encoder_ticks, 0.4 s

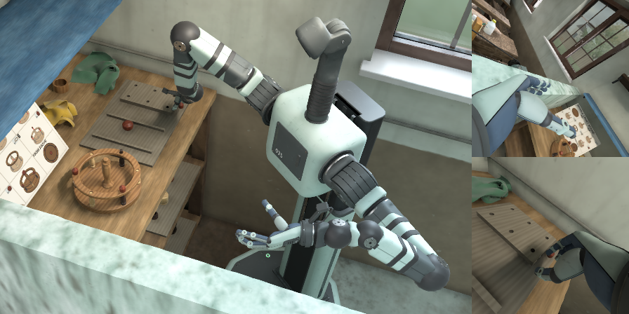R joints 135 36 -44 132 27 31 96, 171 -581 82, 28 -26 -92, -66 -76 2, 18, tips 13 18 105, 12 61 106, 5 37 62, -8 34 55. L joints 151 103 64 141 36 1 33, 421 216 446, 34 -93 10, -92 -31 25, 81, tips 13 10 103, 18 -89 104, 3 -89 105, -11 -90 102. Torso joints 757. Base. Camera 1026 869 1553, -44 -54 -72, -83 55 9
3588,2460,1547,3545,2351,2402,3142,18,13,18,105,12,61,106,5,37,62,-8,34,55,3763,3225,2777,3655,2456,2054,2422,81,13,10,103,18,-89,104,3,-89,105,-11,-90,102,757,0,0,2048

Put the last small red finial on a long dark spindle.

3602,2534,1442,3523,2308,2425,3177,18,13,17,105,12,61,106,6,37,62,-8,34,55,3763,3223,2776,3655,2455,2055,2422,81,13,10,103,18,-89,104,3,-89,105,-11,-90,102,757,0,0,2048
